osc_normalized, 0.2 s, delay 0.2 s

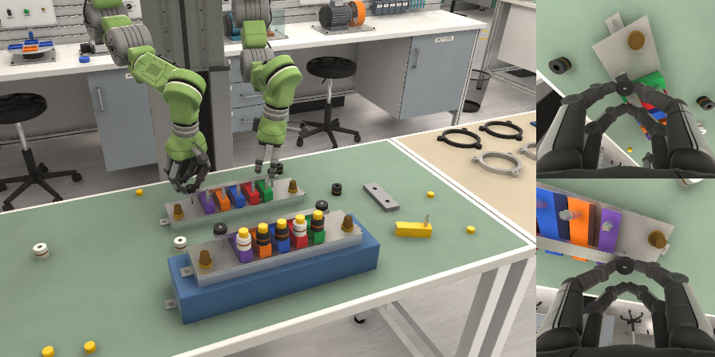R 450 -34 82, -13 -7 -99, 46 -89 0, 19, tips 18 -18 146, 18 17 146, -18 6 146, -18 -4 146. L 422 169 84, -4 -14 -99, 96 -28 0, 19, tips 19 16 146, 18 -19 146, -18 -3 146, -18 7 146. Base. Camera 1433 -18 680, -84 16 -52, 19 98 0

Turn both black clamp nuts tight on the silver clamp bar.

[0.001, 0.011, 0.004, 0.000, 0.001, -0.186, 0.93, 0.000, 0.000, 0.000, 0.000, 0.000, 0.000, 0.000, 0.000, 0.000, 0.000, 0.000, 0.000, -0.010, 0.007, -0.001, 0.002, 0.011, -0.172, 0.93, 0.000, 0.000, 0.000, -0.006, 0.001, -0.002, 0.000, 0.000, 0.000, 0.000, 0.000, 0.000, 0.000, 0.000, 0.000]
